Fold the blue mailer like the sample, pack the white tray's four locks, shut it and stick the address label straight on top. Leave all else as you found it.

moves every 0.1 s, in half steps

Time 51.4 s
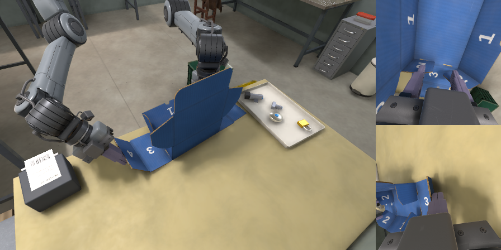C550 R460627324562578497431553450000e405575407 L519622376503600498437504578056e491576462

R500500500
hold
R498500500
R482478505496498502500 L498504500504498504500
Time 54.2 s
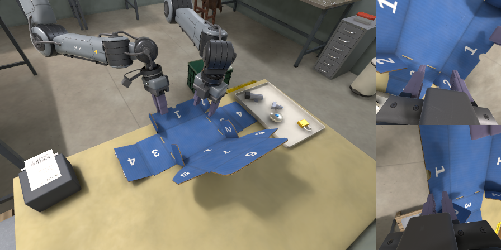C550 R482629375522593471556463426012e386585414 L518622374494600508425490566056e492570455

R504496494510502507488
R507494492517500511500
R509494489521500514500
R511494485523500516500
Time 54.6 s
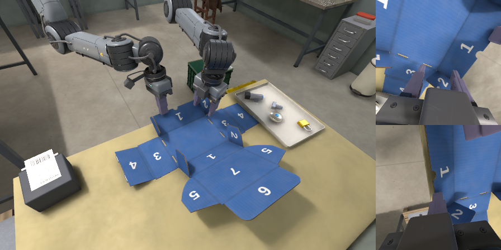C550 R483628374515597480558475423000e398584420 L518622374493599508425490566056e492570455

R511496483523500518500
R511496487521500516500
R511496489517500513500
R507500492511500509500
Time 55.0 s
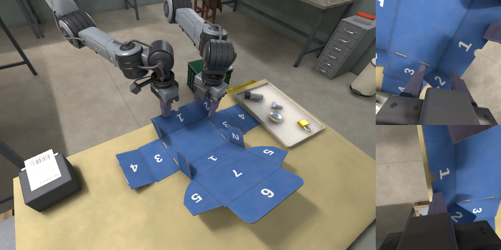C550 R486627370502600498560497420000e412576418 L518622374494599508425490566056e492570455

hold
hold
hold
hold
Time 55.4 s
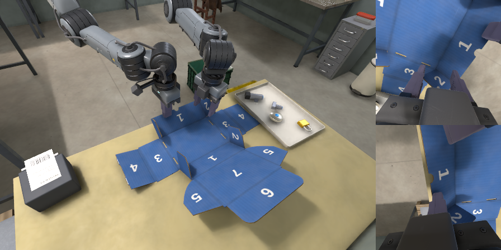C550 R486627370500600500560499420000e413575417 L518622374493599508425490566056e492570455

hold
hold
hold
R500500498
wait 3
R500486500 L512516477494518498500
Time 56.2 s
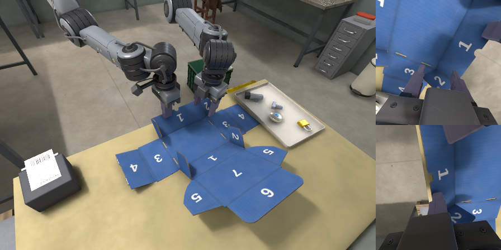C550 R486627370500600499560499420000e413575417 L518622374493599508425490566056e492570455

R500476500 L520530455489534493500
R504482498 L517520465492524495500
R502494500e493508510
Re487512511
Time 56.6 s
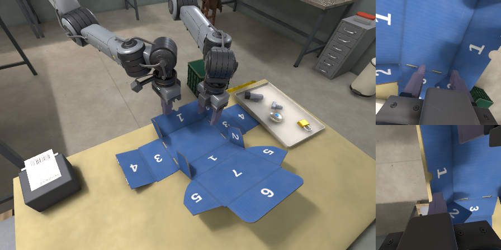C550 R486624369500600499560499420000e414576418 L521626368497600504437495577056e497565451

hold
Re490508505
hold
Re490508503
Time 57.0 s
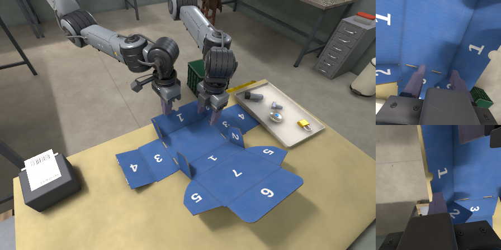C550 R486624370500600500560499420000e412577420 L521626368497600503437495577056e497565451

L500502500500502500500
R498490502 L505514490496510498500
R496474504498500500510 L510532475492520495500
R494474506494502496500 L510546477494518498500
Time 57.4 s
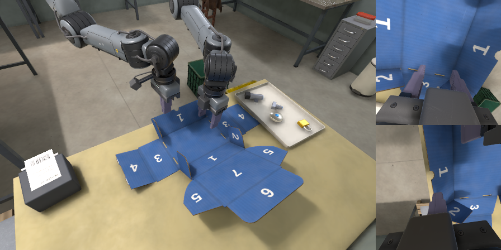C550 R485621370501600499560499420000e411578420 L522630365499600501443499582056e498563450

R487484511490502493518 L505550488
R483496515487502491500 L500544498
R481502517487504491518 L498530502
R481502517487504491500 L498518500
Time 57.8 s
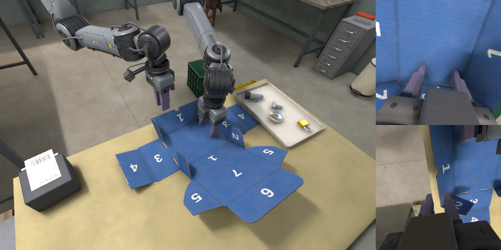C550 R483619373506599491558489420025e403583424 L523638364499600500446499584056e500559447

R481502517487504491509 L498516500
R479502516487504491500 L498520502
R481502517485502489509 L498522504
R481502517485502489500 L489524509
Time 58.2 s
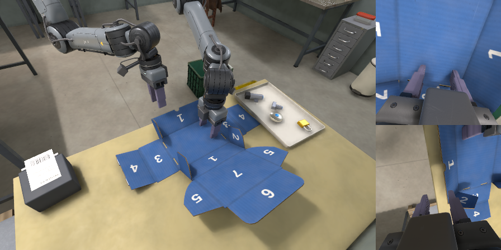C550 R478620377514597478554474420045e391588426 L523639363500600500446500584055e500558446

R479502516487504491505 L477524516
R479500516489504493500 L460524525
R481502517492502493500 L445524534
R485504513496500496500 L439522537
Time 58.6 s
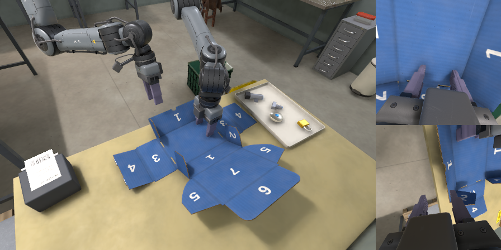C550 R475619380520593469550463422050e380589424 L518639366500600500446500584056e497565451

L441522536500500502500
L447522532
L456522527
L468522520
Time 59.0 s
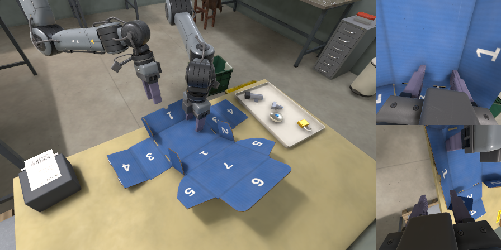C550 R474620380521593469550463422050e378590424 L511639370500600500446500584055e492573458

L481522513
L489522511
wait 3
L489520509
hold
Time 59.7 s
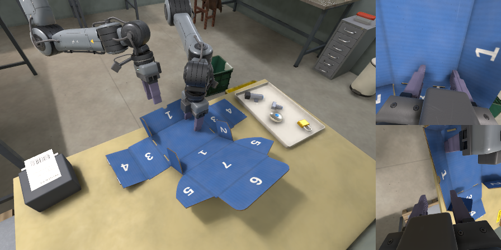C550 R474620380521593469550463422050e378590424 L509639371500600500446500584055e491573458

R494502506
R492502505
hold
hold
hold
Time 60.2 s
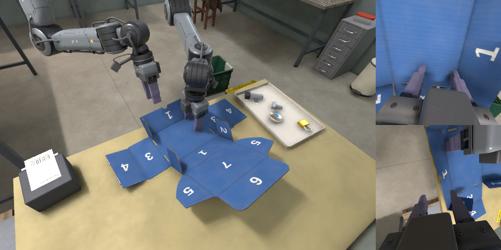C550 R474620381521593469550463422050e378590424 L509639371500600500446500584055e491573458

R500506496500498502500 L489508509
R507512489502496502500 L491498509
R512516479502494502500 L508494499500492500500
R518518475502492502500 L527492486500486500500
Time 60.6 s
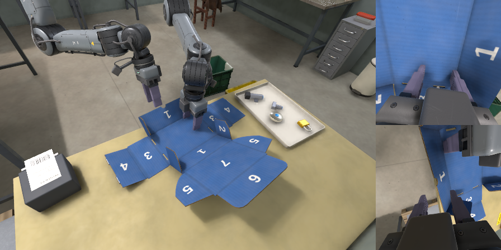C550 R475622378520593470553464423050e381589424 L509638372500600500444499583056e491573458

R520514473502492500500 L532496476500490500500
R516514479504494500500 L522506476
R511522483506498502500 L509512489
R509526485506500504500 L502514498
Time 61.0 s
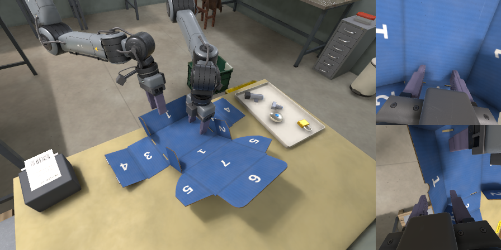C550 R478625374521594474556467425050e386588424 L514639367499600500440499580055e495568453

R511516487504500504500 L500516500
R509502487504500504494 L500520502
R509494485508500507500
R509492487513500509484
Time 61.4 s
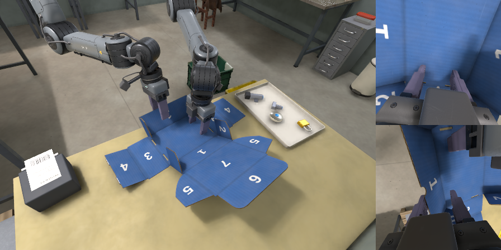C550 R481628370516596479558473423050e393586423 L514639367500600500440500580055e495567453

R511492485515500511500
R511494483517500513472
R512498481515500513500
R511502485513500511482
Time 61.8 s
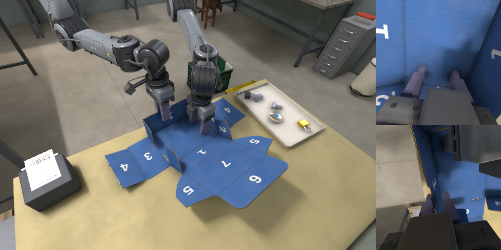C550 R484626367507599491560489421023e405581420 L514639367500600500440500580055e495567453

R507504489511500509500
R504504494508500507490
R500506500506502504500
R500506500504502502500
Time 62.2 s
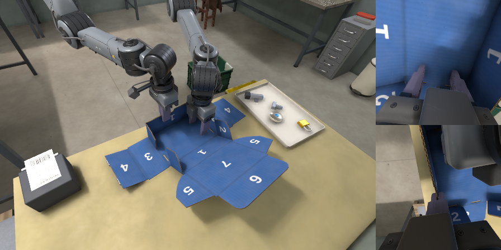C550 R485626365501600498561498421003e410577418 L514639366500600500440500580056e495567453

hold
R498506502
hold
hold
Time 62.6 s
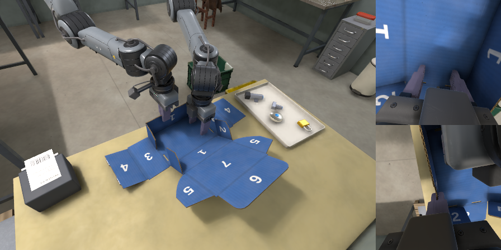C550 R485626365501600499561499421002e411577417 L514639366500600500440500580056e495567453

hold
L497506508
L498490506
R498506504 L500478502
R496506506500504500500 L503468492500502500503
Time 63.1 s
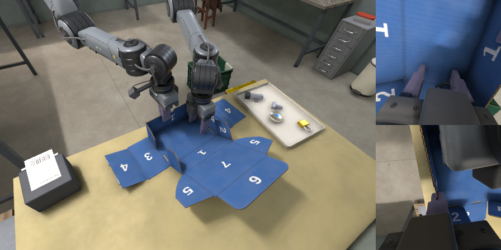C550 R485626365501600498561498420002e410577418 L514637367500600500440499580056e495568453

R491506509502506500500 L505464486498504500500
R487506513502508500500 L509464485496506498513
R485506517502508500500 L512470479494506496500
R482506519502508500500 L516476471490506493511
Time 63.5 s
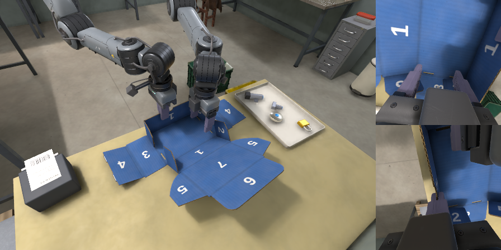C550 R483627368501600498557497418003e408579420 L516629363501600497443503582069e495566451

R483506517502508500500 L521480466489506493500
R485506515504508502500 L521482468489504493507
R489506513504506502500 L518484471489502493500
R491506509502506502500 L514490477490502493500
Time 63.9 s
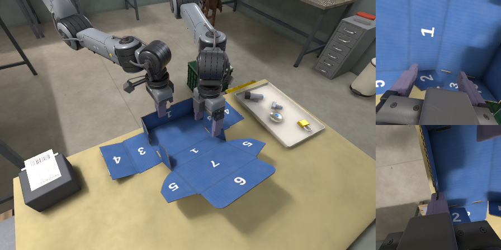C550 R481626370501600498554497416003e406581422 L520625356506599490446512584086e498562449

R493506508 L505494488
hold
hold
L500502502
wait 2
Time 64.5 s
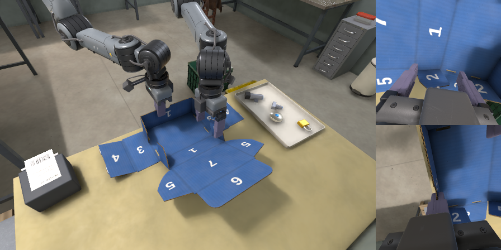C550 R480626371501600498552497415002e406582423 L522623354508599487447516584086e499562449

hold
L498502502
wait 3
R498506502504500502500 L512500503500502500500
R498506500 L524500506
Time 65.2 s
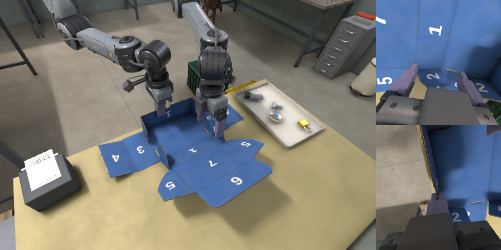C550 R480626370501600499552498415002e406581422 L523624355508599486448516584086e499562449

R500506500 L529502514500502500500
L526506522
L514508523
L503508518
